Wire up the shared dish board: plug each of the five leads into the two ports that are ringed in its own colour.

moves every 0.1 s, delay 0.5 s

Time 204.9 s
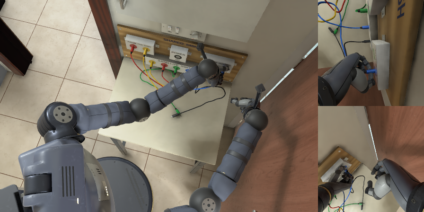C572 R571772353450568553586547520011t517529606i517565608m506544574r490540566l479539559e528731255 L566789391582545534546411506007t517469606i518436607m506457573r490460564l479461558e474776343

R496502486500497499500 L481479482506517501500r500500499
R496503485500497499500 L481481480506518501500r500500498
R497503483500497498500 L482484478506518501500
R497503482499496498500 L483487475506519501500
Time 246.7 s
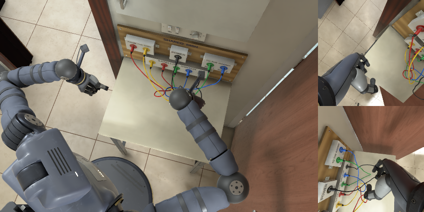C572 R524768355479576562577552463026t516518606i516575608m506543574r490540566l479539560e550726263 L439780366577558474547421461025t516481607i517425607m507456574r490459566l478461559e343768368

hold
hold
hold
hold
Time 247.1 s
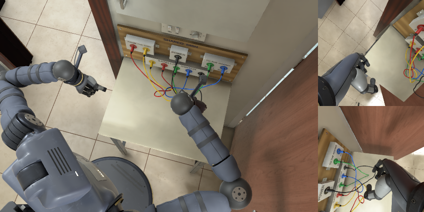C572 R524767352479576562577552463026t516518606i516575608m506543574r490540566l479539560e551726262 L438779365577558473547421461025t516481607i517425607m507456574r490459566l478461559e343767368

hold
hold
hold
hold
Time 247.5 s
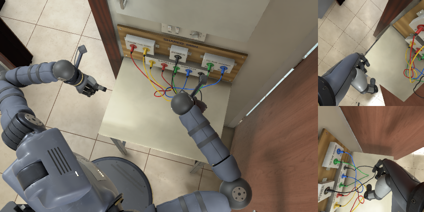C572 R524767352479576562577552463026t516518606i516575608m506543574r490540566l479539560e551726262 L438779365577558473547421461025t516481607i517425607m507456574r490459566l478461559e343767368

hold
hold
hold
hold
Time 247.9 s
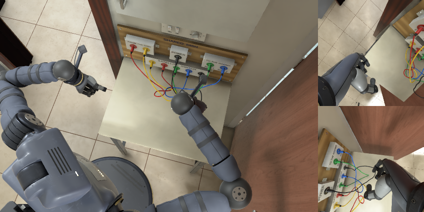C572 R524767353479576562577552463026t516518606i516575608m506543574r490540566l479539560e551726262 L438779365577558473547421461025t516481607i517425607m507456574r490459566l478461559e343767368

done
